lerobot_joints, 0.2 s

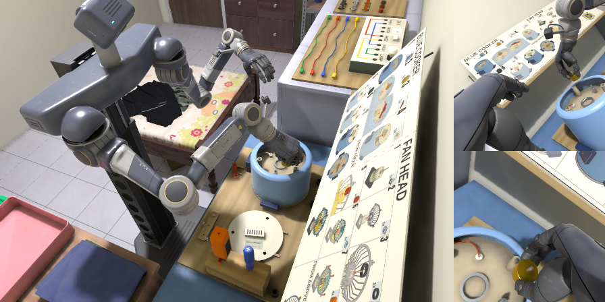R joints 2 79 -72 77 44 -82 67, 562 92 224, -1 14 -99, 100 8 0, 26, tips 16 25 124, 23 66 125, 4 67 125, -10 43 56, -22 42 51. L joints 96 39 -34 111 104 -94 -39, 362 359 313, 50 -36 -79, -64 46 -62, 96, tips 15 12 123, 21 -106 124, 4 -106 125, -13 -107 122, -28 -104 102. Torso joints 592. Base. Camera 758 -603 1003, -37 60 -71, 90 42 -10
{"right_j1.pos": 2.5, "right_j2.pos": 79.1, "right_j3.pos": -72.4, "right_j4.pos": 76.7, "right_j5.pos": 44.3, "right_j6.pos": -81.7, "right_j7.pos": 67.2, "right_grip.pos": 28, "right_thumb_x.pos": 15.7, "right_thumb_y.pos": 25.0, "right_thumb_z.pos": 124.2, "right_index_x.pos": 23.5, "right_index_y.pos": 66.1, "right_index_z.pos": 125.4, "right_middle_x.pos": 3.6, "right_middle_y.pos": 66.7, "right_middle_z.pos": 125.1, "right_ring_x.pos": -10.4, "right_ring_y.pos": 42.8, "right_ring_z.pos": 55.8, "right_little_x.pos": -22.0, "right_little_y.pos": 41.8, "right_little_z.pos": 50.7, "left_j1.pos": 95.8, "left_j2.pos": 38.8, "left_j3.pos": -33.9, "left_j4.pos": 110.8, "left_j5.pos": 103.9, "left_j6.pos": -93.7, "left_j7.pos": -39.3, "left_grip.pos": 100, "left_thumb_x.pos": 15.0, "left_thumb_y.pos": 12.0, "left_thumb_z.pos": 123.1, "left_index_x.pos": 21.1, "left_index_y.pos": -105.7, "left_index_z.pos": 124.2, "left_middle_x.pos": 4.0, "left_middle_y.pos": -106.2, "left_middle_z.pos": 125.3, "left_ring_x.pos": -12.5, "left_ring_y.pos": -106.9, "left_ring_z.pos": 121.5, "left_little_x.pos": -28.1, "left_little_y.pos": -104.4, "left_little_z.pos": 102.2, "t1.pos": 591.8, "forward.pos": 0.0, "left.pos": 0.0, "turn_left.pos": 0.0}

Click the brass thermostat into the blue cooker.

{"right_j1.pos": 0.7, "right_j2.pos": 76.1, "right_j3.pos": -74.6, "right_j4.pos": 77.6, "right_j5.pos": 44.7, "right_j6.pos": -76.2, "right_j7.pos": 62.3, "right_grip.pos": 12, "right_thumb_x.pos": 18.6, "right_thumb_y.pos": 64.5, "right_thumb_z.pos": 106.8, "right_index_x.pos": 20.7, "right_index_y.pos": 44.8, "right_index_z.pos": 117.4, "right_middle_x.pos": 5.2, "right_middle_y.pos": 46.3, "right_middle_z.pos": 115.7, "right_ring_x.pos": -10.7, "right_ring_y.pos": 43.1, "right_ring_z.pos": 55.7, "right_little_x.pos": -21.4, "right_little_y.pos": 41.6, "right_little_z.pos": 50.9, "left_j1.pos": 95.8, "left_j2.pos": 38.8, "left_j3.pos": -33.9, "left_j4.pos": 110.8, "left_j5.pos": 103.9, "left_j6.pos": -93.6, "left_j7.pos": -39.3, "left_grip.pos": 100, "left_thumb_x.pos": 15.0, "left_thumb_y.pos": 12.0, "left_thumb_z.pos": 123.1, "left_index_x.pos": 21.1, "left_index_y.pos": -105.6, "left_index_z.pos": 124.2, "left_middle_x.pos": 4.0, "left_middle_y.pos": -106.2, "left_middle_z.pos": 125.3, "left_ring_x.pos": -12.6, "left_ring_y.pos": -106.9, "left_ring_z.pos": 121.5, "left_little_x.pos": -28.2, "left_little_y.pos": -104.3, "left_little_z.pos": 102.2, "t1.pos": 591.4, "forward.pos": -0.1, "left.pos": -0.1, "turn_left.pos": 0.0}
